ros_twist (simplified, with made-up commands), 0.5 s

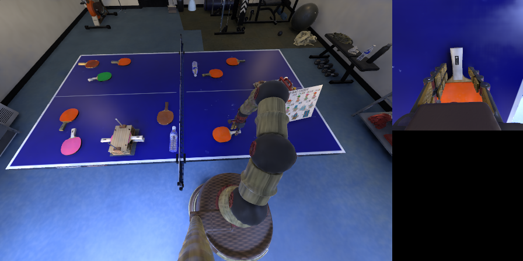R 586 -179 45, 1 -3 -100, -99 -11 0, 56. Base. Head -3 60. Camera 46 186 1038, 49 -2 -87, -5 -100 0

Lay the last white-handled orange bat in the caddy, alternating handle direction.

twist: {linear: {x: 0.002, y: 0.001, z: -0.025}, angular: {x: 0.00, y: 0.00, z: 0.00}}
gripper: {position: 0.056}
cmd_vel: {linear: {x: 0.000, y: 0.000}, angular: {z: 0.000}}
head: {pan: 0.00, tilt: 0.00}
